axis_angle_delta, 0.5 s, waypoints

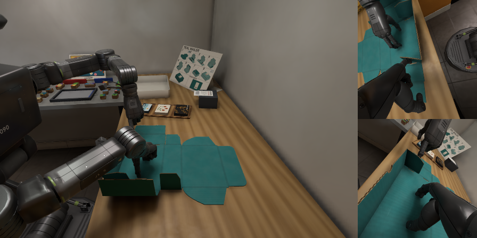R 538 -13 17, 0 1 -100, 11 99 1, 73, tips 16 1 124, 24 88 125, 6 89 125, -10 41 62, -22 40 56. L 441 209 77, -23 45 -86, -40 77 50, 56, tips 16 -19 106, 25 -138 101, 6 -44 74, -10 -40 66, -21 -39 59. Base. Camera 695 -546 539, -3 86 -51, 100 3 -1

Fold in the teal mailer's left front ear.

right position: -0.1 -0.2 -1.2; rotation: 0.20 0.95 0.22 0.3; gripper: 5.8; thumb: 0.0 0.9 0.0; index: 0.0 -0.1 0.0; middle: 0.0 -0.2 0.0; ring: 0.0 0.0 0.0; little: 0.0 0.0 -0.1
left position: -3.3 -4.2 -2.0; rotation: -0.87 -0.46 0.15 0.2; gripper: 5.7; thumb: 0.0 0.1 0.0; index: 0.6 -0.3 -0.1; middle: 0.0 0.0 0.0; ring: 0.0 0.0 0.0; little: 0.0 0.0 0.0
base: 0.0 0.0 0.0
